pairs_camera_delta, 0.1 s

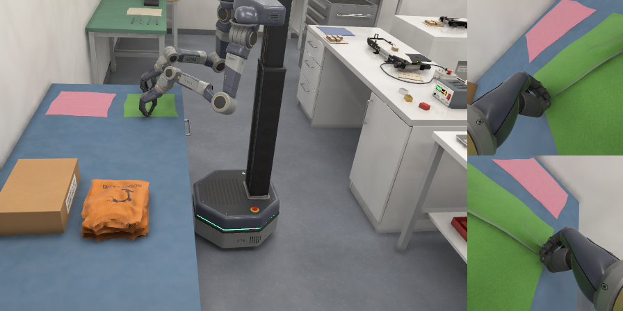R -451 -336 2249, -8 85 52, -99 0 -16, 0, tips 15 45 122, 21 56 125, 4 55 124, -13 53 122, -27 55 109. L -411 -208 2045, -9 85 52, 99 0 17, 0, tips 16 -42 123, 20 -56 125, 5 -53 124, -12 -52 122, -27 -54 109. Base. Camera 1727, 7 -85 -52

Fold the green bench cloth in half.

R: position x=-1 y=+2 z=+1 rotation rx=+0.2 ry=+0.2 rz=-0.3 thumb thumb_x=+6 thumb_y=+31 thumb_z=-19 index index_x=-1 index_y=-20 index_z=-10 middle middle_x=+0 middle_y=-8 middle_z=-4 ring ring_x=+0 ring_y=-1 ring_z=+0 little little_x=+0 little_y=-1 little_z=+0 | L: position x=+0 y=+5 z=+2 rotation rx=-0.2 ry=+0.2 rz=-0.5 thumb thumb_x=+5 thumb_y=-34 thumb_z=-20 index index_x=-1 index_y=+22 index_z=-10 middle middle_x=+0 middle_y=+7 middle_z=-4 ring ring_x=+0 ring_y=+0 ring_z=+0 little little_x=+0 little_y=+0 little_z=+0 | base forward=+0 left=+0 turn_left=+0.0
